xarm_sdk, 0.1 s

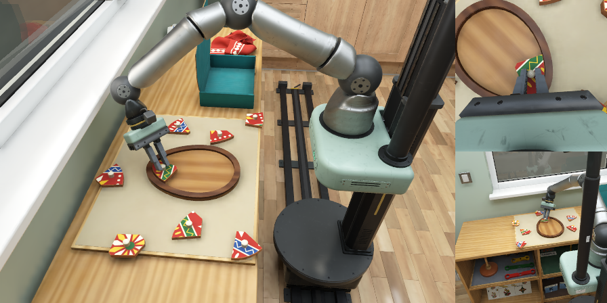R 577 208 53, -41 34 -85, 65 76 0, 15. Base. Camera 334 895 739, 6 -74 -67, -100 -9 0
arm.set_servo_cartesian([576.9, 208.0, 52.6, -179.7, -31.9, 139.6])
arm.set_gripper_position(113)
base.move(0.0, 0.0, 0.0)

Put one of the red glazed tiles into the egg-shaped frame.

arm.set_servo_cartesian([577.1, 209.0, 49.5, -179.6, -32.0, 139.6])
arm.set_gripper_position(0)
base.move(0.0, -0.1, 0.0)
